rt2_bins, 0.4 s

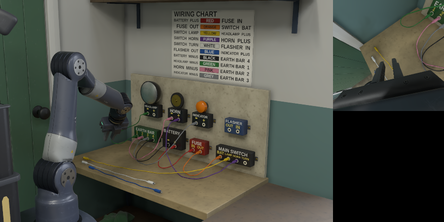R 477 193 907, 20 59 -78, 94 -34 -2, 22. Base. Camera -749 -1180 1432, 74 63 -22, 65 -76 0

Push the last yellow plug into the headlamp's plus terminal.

0 114 191 102 130 123 171 203 128 128 128
